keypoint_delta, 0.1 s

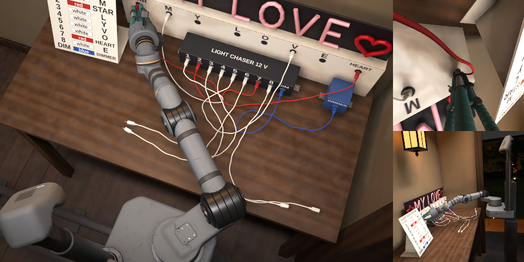R -227 1366 1005, -20 32 92, -81 47 -34, 16. Base. Camera 1522, -1 93 36, 100 1 0

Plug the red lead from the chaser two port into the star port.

R500500499497501499508495504 B500500500
